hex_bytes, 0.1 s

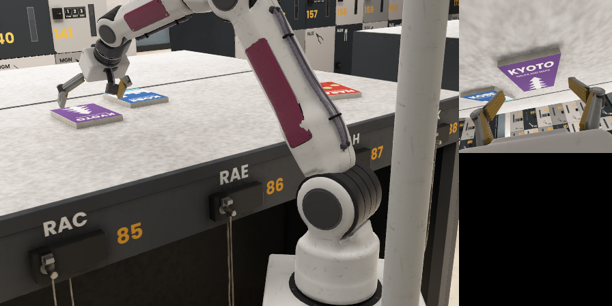R -364 274 1311, -44 69 57, -79 0 -61, 144. Camera 1411, -1 31 95, 100 3 0

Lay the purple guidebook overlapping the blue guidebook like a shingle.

7FF80081D800800800002
